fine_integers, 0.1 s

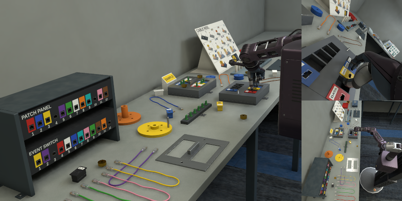R 507 -581 56, -1 -6 -100, 15 -99 5, 35, tips 13 16 104, 19 63 105, 5 63 105, -9 34 53, -18 33 49. Base. Camera -206 834 529, 66 -68 -32, -73 -68 -8
50661,-58109,5638,30779,2280,-206,3485,1276,1557,10428,1949,6287,10537,541,6316,10532,-870,3417,5317,-1833,3332,4853,0,0,0

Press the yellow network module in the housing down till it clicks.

50700,-58043,6486,30661,2269,-180,3462,1265,1590,10428,1962,6343,10535,536,6329,10536,-869,3412,5435,-1819,3326,4978,11,-24,-1
